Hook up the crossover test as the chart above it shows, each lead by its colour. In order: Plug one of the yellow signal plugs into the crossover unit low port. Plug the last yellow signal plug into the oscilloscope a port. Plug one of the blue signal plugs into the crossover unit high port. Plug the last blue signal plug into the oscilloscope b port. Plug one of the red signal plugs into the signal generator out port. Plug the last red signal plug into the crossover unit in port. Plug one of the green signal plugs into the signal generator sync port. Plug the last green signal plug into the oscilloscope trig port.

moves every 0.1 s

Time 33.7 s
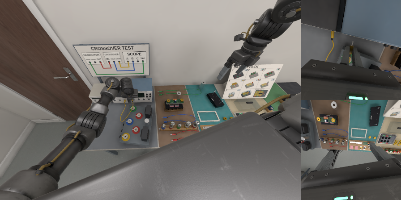C555 R597584349500600500593500536110e619484297 L462662366499598519600500505011e435603291

L501520502490500499500
L500530503494500500500
L499531505
L499525505
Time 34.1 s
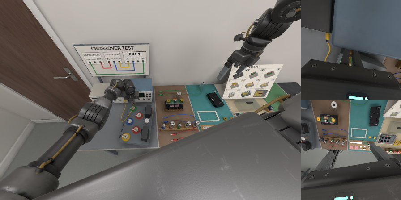C555 R597584349500600500593500536110e619484297 L463673367500599511600500505011e440594296

L499517505
L498512503
L499506504501500501500
L498505504500500501500
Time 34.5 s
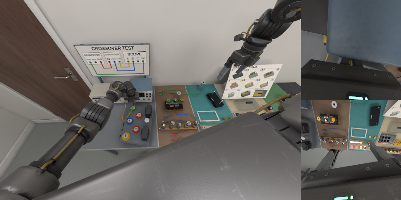C554 R597584349500600500593500536110e619484299 L463677370500599516600499505011e441594298

L499504506502500501500
L499503507502500500500
L499503507501499500500
L499502507
